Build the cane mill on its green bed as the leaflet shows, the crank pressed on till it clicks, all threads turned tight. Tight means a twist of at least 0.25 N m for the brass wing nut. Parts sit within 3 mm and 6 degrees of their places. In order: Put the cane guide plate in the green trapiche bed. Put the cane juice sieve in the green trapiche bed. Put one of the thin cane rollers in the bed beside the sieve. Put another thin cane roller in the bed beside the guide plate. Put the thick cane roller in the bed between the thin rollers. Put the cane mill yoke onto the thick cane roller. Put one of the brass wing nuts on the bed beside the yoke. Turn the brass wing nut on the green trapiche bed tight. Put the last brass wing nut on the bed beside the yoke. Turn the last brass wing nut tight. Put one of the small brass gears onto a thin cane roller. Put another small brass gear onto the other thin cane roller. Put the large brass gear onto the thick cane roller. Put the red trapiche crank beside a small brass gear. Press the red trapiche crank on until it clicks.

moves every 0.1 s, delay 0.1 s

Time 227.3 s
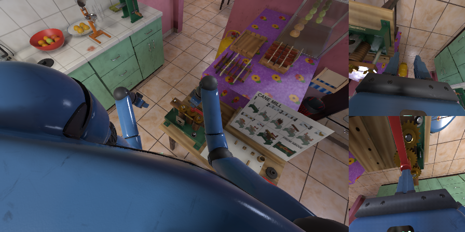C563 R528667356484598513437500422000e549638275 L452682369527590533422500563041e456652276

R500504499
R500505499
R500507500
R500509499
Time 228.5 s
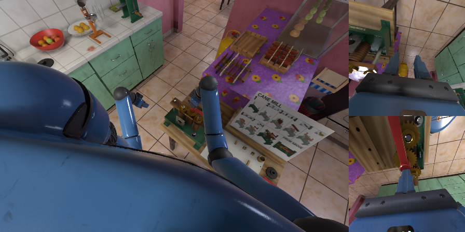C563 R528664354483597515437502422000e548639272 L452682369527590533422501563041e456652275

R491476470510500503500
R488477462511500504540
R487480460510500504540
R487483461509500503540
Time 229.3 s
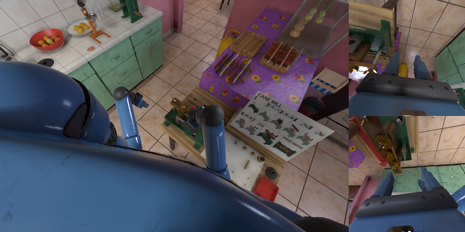C563 R518649324476589539436516425079e550650246 L452682369527590533422500563041e456652276

R496503486
hold
hold
hold
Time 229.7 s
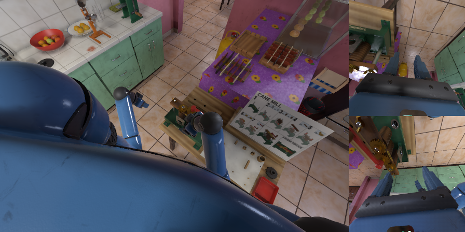C563 R517650319476589538436515425080e550651241 L452682369527590533422500563041e456652276

hold
hold
hold
hold
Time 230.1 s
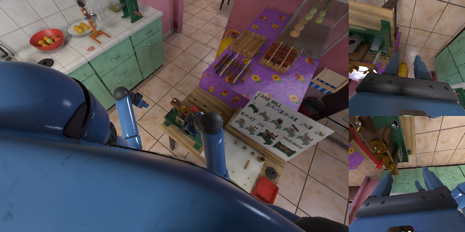C563 R517650320476589538436515425080e550651242 L452682369527590533422500563041e456652276

hold
hold
hold
hold
hold
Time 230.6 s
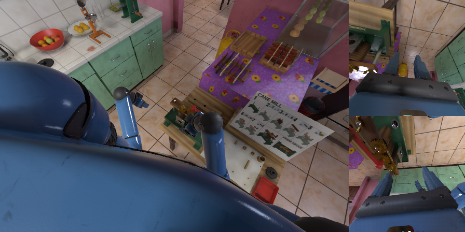C563 R517650319476589538436515425080e550651241 L452682369527590533422500563041e456652276

hold
hold
hold
hold
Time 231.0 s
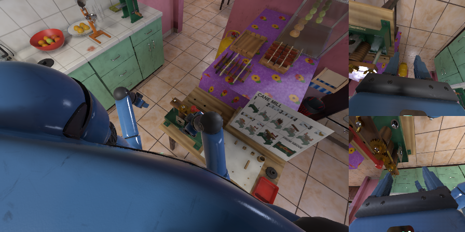C563 R517650320476589538436515425080e550651242 L452682369527590533422500563041e456652276

hold
hold
hold
hold
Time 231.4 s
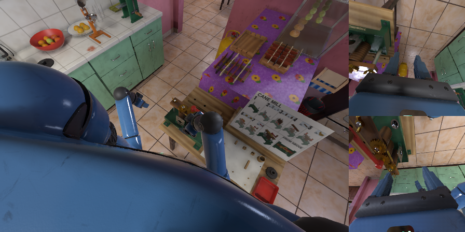C563 R517650320476589538436515425080e550651241 L452682369527590533422500563041e456652276

done
